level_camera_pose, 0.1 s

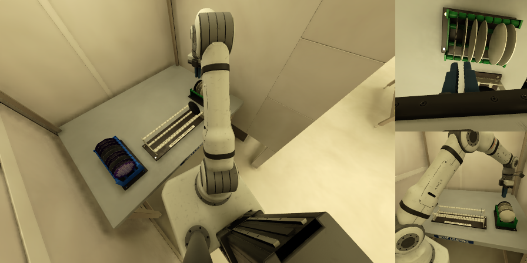R 3 498 742, 0 100 -1, 86 0 -51, 9. Camera 682, 0 84 55, 100 0 0
R501625435500600499586500449009

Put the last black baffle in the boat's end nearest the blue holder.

R501630441500600500576500435009
